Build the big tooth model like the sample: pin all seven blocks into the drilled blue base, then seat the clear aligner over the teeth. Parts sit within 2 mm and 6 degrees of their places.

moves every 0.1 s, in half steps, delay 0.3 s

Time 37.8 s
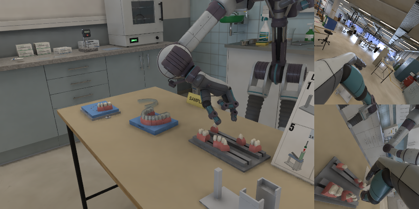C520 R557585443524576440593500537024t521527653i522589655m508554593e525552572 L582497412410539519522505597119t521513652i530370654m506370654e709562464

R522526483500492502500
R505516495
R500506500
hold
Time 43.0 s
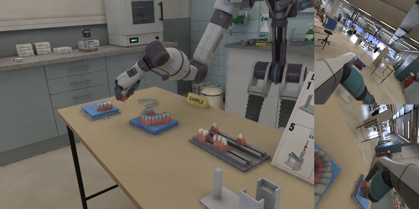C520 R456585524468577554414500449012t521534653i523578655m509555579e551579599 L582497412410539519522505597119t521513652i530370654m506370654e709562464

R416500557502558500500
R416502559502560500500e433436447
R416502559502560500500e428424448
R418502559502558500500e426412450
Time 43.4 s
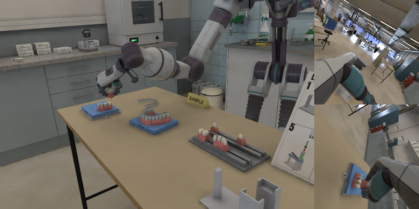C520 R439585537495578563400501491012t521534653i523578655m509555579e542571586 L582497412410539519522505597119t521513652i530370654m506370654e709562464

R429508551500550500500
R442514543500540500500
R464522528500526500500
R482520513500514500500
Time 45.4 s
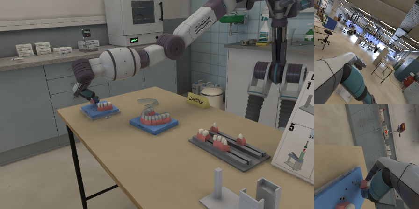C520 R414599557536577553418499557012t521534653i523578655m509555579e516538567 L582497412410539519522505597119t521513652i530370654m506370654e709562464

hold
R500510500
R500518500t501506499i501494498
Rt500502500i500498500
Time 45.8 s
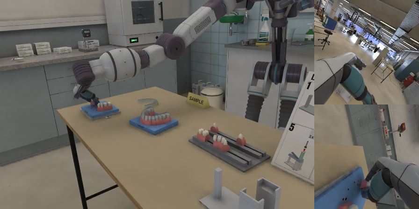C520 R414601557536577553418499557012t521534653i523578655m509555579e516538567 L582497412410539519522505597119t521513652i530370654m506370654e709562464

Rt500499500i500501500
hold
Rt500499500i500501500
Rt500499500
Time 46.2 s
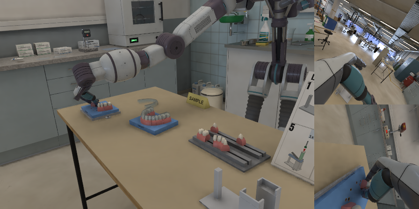C520 R414603556536577553418499557013t521534653i523579655m509555579e515537567 L582497412410539519522505597119t521513652i530370654m506370654e709562464

Rt500497500i499503500
Rt500494500i499507500m500500502
Rt500495500i499507499m500500505
Rt501498500i500504499m500498509
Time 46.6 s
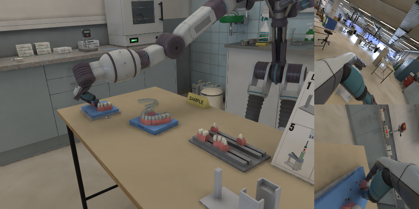C520 R414603557536577553418499557015t521532653i523580655m509555579e515538567 L582497412410539519522505597119t521513652i530370654m506370654e709562464

R500494500t501501500m500498509
R500474500t500502500m500500508
R502450498t500501500i500501500
R516432487500492500500
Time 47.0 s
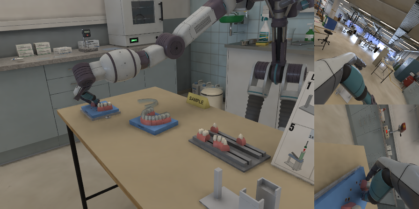C520 R414603556536577553418499557023t521527653i522587655m509554584e515538567 L582497412410539519522505597119t521513652i530370654m506370654e709562464

R538428472502482500500t500499500m500500501
R568450453502468500500m500500501
R589470434502458500500
R608490423502450498500
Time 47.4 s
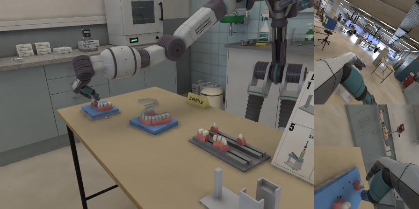C520 R415593555534577553417499555022t521529653i523588655m509554592e518542569 L582497412410539519522505597119t521513652i530370654m506370654e709562464

R615498418502446498500
R619504417502444498500
R619504417502444498500
R619502417502444498500
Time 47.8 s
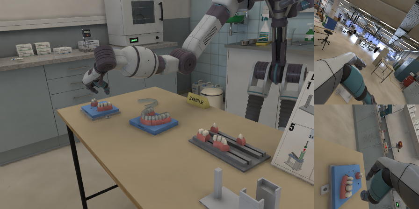C520 R431585543516578561404498528023t521528653i523588655m509554593e533562576 L582497412410539519522505597119t521513652i530370654m506370654e709562464

R619502417502444498500e558540534
R619504419502444498500e549534533
R617504420502444498500e547530529
R617506420502444498500e543526528
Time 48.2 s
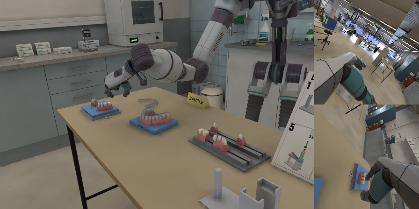C520 R455585525489577563401498486023t521528653i523588655m509554593e550576583 L582497412410539519522505597119t521513652i530370654m506370654e709562464

R617502420500444498500e536520525
R618502422499444496500e532516524
R618504422500442498500e525512520
R616502422500442498500e517510518
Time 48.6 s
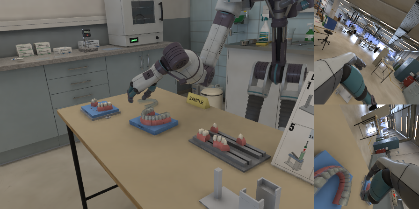C520 R479585508464576554415498447023t521528653i523588655m509554593e560582591 L582497412410539519522505597119t521513652i530370654m506370654e709562464

R616504422500442498500e512506512
R614504422500442498500e505504507
R614502422500442498500e501500504
R612504425500442498500e495498497
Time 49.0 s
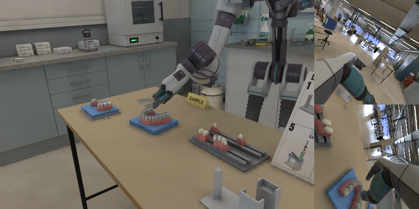C520 R503585490445576535445499417023t521528653i523588655m509554593e565585595 L582497412410539519522505597119t521513652i530370654m506370654e709562464

R612500423500442498500e489494492
R612504423500442498500
R610502423499442496500
R606504425499442496500
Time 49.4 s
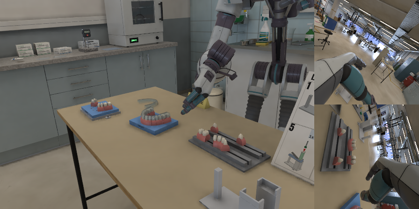C520 R527585472436576510484500401023t521528653i523588655m509554593e566585596 L582497412410539519522505597119t521513652i530370654m506370654e709562464

R602506426500444498500
R587512434500452498500
R571520447500460498500
R547528465499472496500
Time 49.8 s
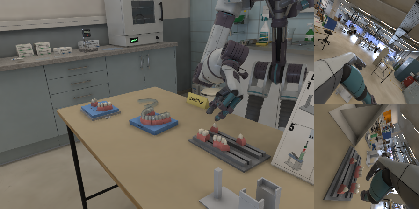C520 R550585454437576484526500403023t521528653i523588655m509554593e562583591 L582497412410539519522505597119t521513652i530370654m506370654e709562464

R525530480499484496500
R509522493
R502510498
hold
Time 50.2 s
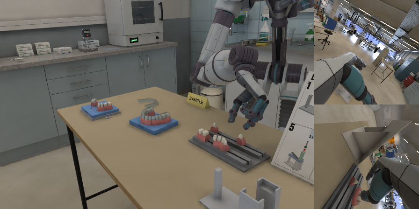C520 R566588442444576467552501415023t521528653i523588655m509554593e559580585 L582497412410539519522505597119t521513652i530370654m506370654e709562464

R500502500500498500500
R500500500
R500500500
R500518498
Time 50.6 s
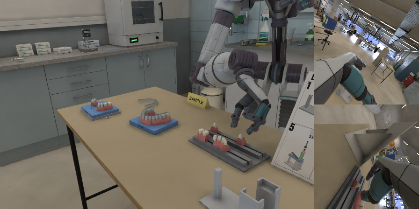C520 R567591441446576465555500416023t521528653i523588655m509554593e559580585 L582497412410539519522505597119t521513652i530370654m506370654e709562464

R500542498
R500552500
R498546500t500501500
R498532500t500505500i500496500
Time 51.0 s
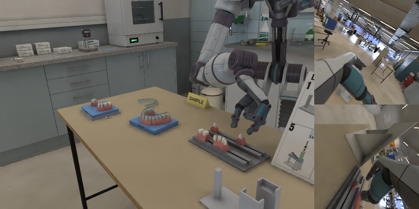C520 R567593441446576464555500417023t521528653i523588655m509554593e558580586 L582497412410539519522505597119t521513652i530370654m506370654e709562464

hold
R500504500t500505500i500496500
Rt500504500i500496500
Rt500504500i500496500
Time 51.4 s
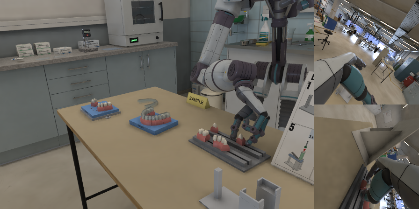C520 R567602441446576465555500417022t521529653i523588655m509554593e560582588 L582497412410539519522505597119t521513652i530370654m506370654e709562464

Rt500504500i501496500
Rt500504500i501496500
Rt500501500i500499500
Rt500504499i500495499m500500498
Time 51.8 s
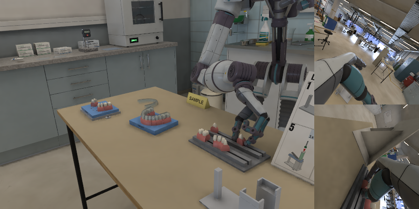C520 R567603441446576465555500417013t522535653i523582655m509554593e560582588 L582497412410539519522505597119t521513652i530370654m506370654e709562464

Rt501507498i501492498m500499496
hold
Rt500508498i501492498m500500496
R500482500m500500496
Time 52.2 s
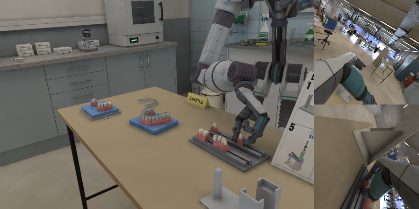C520 R567603441446576465555500417011t522536653i523581655m509554592e560582588 L582497412410539519522505597119t521513652i530370654m506370654e709562464

R500458502m500500496
R487436508500502500500t501508498m500500496
R469428521500504500500
R441438537500508500500i501492498m500500496
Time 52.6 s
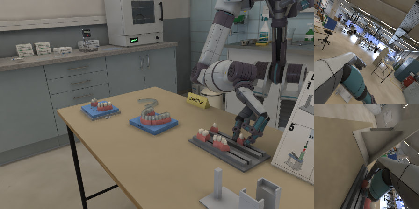C520 R567602441446576465555500417010t521537653i523580655m509554587e560582588 L582497412410539519522505597119t521513652i530370654m506370654e709562464

R417460555500512500500
R401480565502516500500
R393492571502516500500m500501498
R389498571500516500500
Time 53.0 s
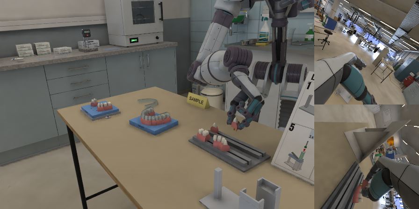C520 R561588445445576466553500415010t521537653i523580655m509554582e554579589 L582497412410539519522505597119t521513652i530370654m506370654e709562464

R389500571500516500500e469486575
R389502571500518500500
R389500571500518500500
R387500571500516502500
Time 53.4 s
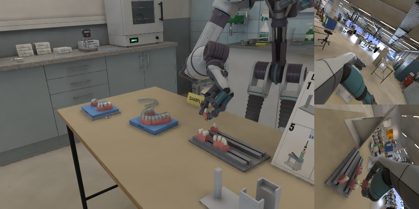C520 R538585461442576472543500410010t521537653i523580655m509555579e545576604 L582497412410539519522505597119t521513652i530370654m506370654e709562464

R387498571500516502500
R388502573502518500500
R389500571500518500500
R389500571500516500500e478472558
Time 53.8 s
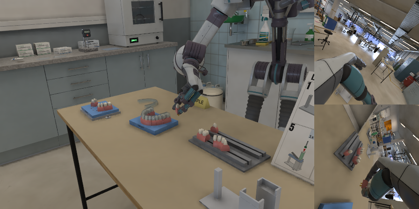C520 R514585477439576479532500405010t521537653i523580655m509555579e539572620 L582497412410539519522505597119t521513652i530370654m506370654e709562465

R389500571500516502500
R390500573500516502500
R389498571500516502500
R387500571502518500500
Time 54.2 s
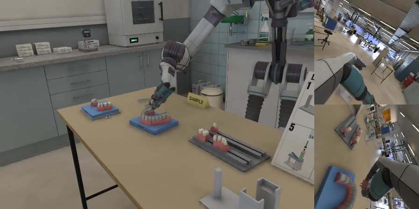C520 R490585493437577487520500402010t521537653i523580655m509555579e533565633 L582497412410539519522505597119t521513652i530370654m506370654e709562465

R389502571500518500500
R390500573500516502500e485472535
R390500573500516502500e486472530
R389500571500516500500e483472525
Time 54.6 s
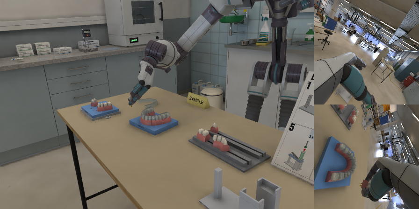C520 R466585509436577495508500400010t521537653i523580655m509555579e528558644 L582497412410539519522505597119t521513652i530370654m506370654e709562464

R391500569500516500500e483472519
R402508563500514502500e488480512
R413512555500512502500
R439522539500510500500
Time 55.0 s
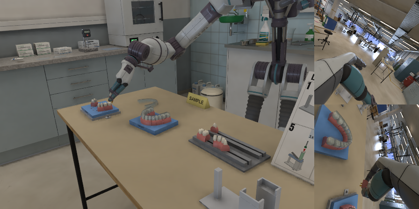C520 R442585526436577503496500400010t521537653i523580655m509555579e525551651 L582497412410539519522505597119t521513652i530370654m506370654e709562464

R467522523
R487518510500502502500
R494508503
R498504500
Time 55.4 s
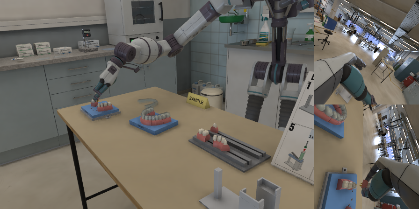C520 R424588538437577509487500401010t521537653i523580655m509555579e522548653 L582497412410539519522505597119t521513652i530370654m506370654e709562465

hold
hold
hold
R500510500
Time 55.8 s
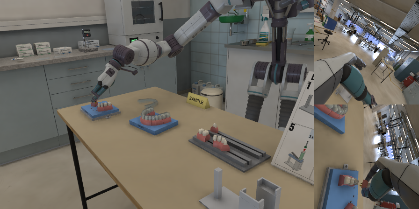C520 R422590539436576509486500401010t521537653i523580655m509555579e523548653 L582497412410539519522505597119t521513652i530370654m506370654e709562464

R498520502498498500500
R498528502
R498526500
R500524500
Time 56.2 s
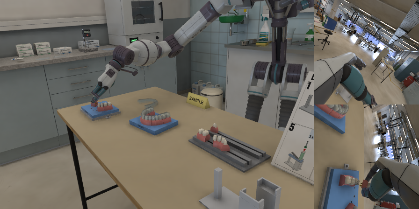C520 R422592539436576509486500401010t521537653i523580655m509555579e523548652 L582497412410539519522505597119t521513652i530370654m506370654e709562464

R502520500
R502514500t502508498m500501499
R502508500
R502508500
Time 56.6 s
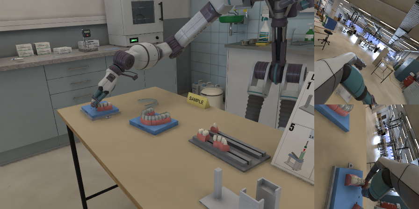C520 R422597539436576508487499401010t521537653i523580655m509555579e524550652 L582497412410539519522505597119t521513652i530370654m506370654e709562464

R502510500
R500508500
hold
hold
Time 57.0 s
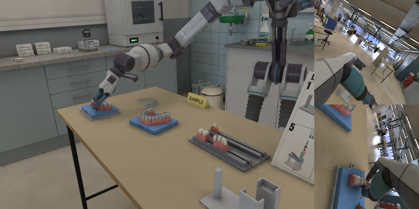C520 R422600539436576508487499401011t522537653i523580655m509556578e525551652 L582497412410539519522505597119t521513652i530370654m506370654e709562464

hold
R500508500
R500516500t501506499i501494499
Rt500502500i500498500
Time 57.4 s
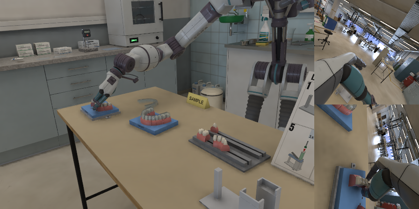C520 R422600539436576508487499401011t522537653i523580655m509556578e525551652 L582497412410539519522505597119t521513652i530370654m506370654e709562464

Rt500499500i500500499
Ri500500499
Rt500499500i500501500
Rt500499500
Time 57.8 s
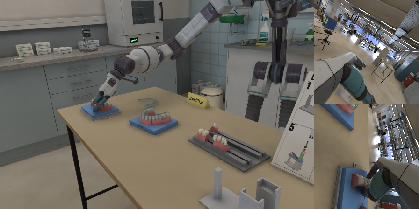C520 R422602539436576508487499401012t522537653i523581655m509556578e525552651 L582497412410539519522505597119t521513652i530370654m506370654e709562464

Rt501497500i500503500
Rt500495500i499504500m500499504
Rt500495500m500498508
R500494500i500501500m500499510
